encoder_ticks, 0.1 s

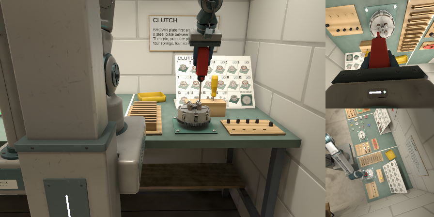R joints 6 12 -62 117 36 55 -87, 326 -342 1054, 35 0 -94, 0 100 0, 42. Torso joints 499. Base. Camera -573 -177 1155, 95 -2 -31, -1 -100 1
2116,2183,1348,3378,2462,2671,1056,42,499,0,0,2048

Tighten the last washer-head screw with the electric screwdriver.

2124,2195,1355,3386,2475,2664,1042,32,498,0,0,2048
